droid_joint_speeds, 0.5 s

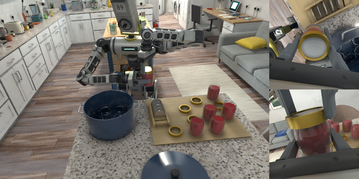R joints 56 18 -69 103 -58 28 -59, 349 177 1130, -17 99 1, 99 17 0, 71. L joints 123 47 -93 114 -61 100 -44, 350 170 1187, 0 0 -100, 92 -38 0, 71. Torso joints 467. Base. Camera 1315 364 1664, -82 -24 -53, -24 97 -7

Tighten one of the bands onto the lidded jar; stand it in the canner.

[0.00, 0.00, 0.00, 0.00, 0.00, 0.00, 0.00, 0.45, -0.19, 0.01, 0.22, 0.01, -0.08, 0.11, -1.81, 0.44, 0.000, 0.000, 0.000, 0.000]
